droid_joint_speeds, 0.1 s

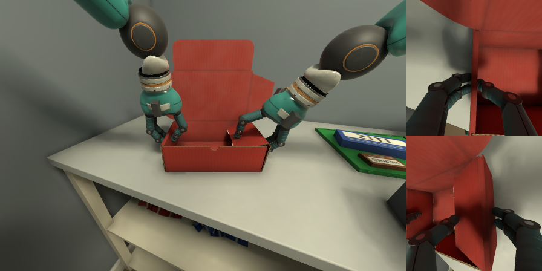R joints 100 60 -113 104 -97 21 -16, 522 -126 883, 35 43 -84, -1 -89 -46, 60, tips 0 -36 146, 12 39 147, -12 44 146. L joints 117 36 -127 92 -82 39 -16, 531 94 883, 27 0 -96, -2 -100 0, 3, tips 0 10 144, 12 -10 146, -12 -10 146. Torso joints 483. Base. Head 0 28. Camera 198 0 1066, 88 0 -47, 0 -100 0

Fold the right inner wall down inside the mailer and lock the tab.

[0.12, -0.19, -0.05, -0.05, -0.13, 0.35, 0.18, 0.55, 0.000, 0.016, 0.000, 0.000, 0.000, 0.000, 0.000, 0.000, 0.000, 0.00, 0.00, 0.00, 0.00, 0.00, 0.00, 0.00, 1.00, 0.000, 0.000, 0.000, 0.000, 0.000, 0.000, 0.000, 0.000, 0.000, 0.000, 0.000, 0.000, 0.00, 0.00, 0.00]
